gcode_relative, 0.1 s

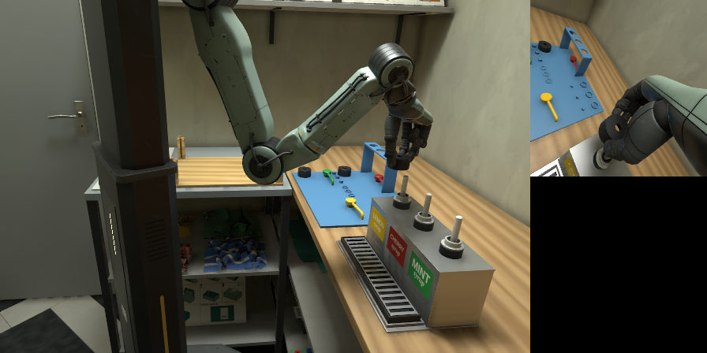R 454 -274 253, 5 1 -100, 99 11 5, 44, tips 20 24 149, 31 87 150, 8 87 150, -13 52 68. Base. Camera -309 -800 533, 53 77 -37, 83 -56 3

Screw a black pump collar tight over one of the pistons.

G91 G1 X-2.6 Y-9.8 Z-1.7 A0.1 B-0.4 C1.1 S28.8
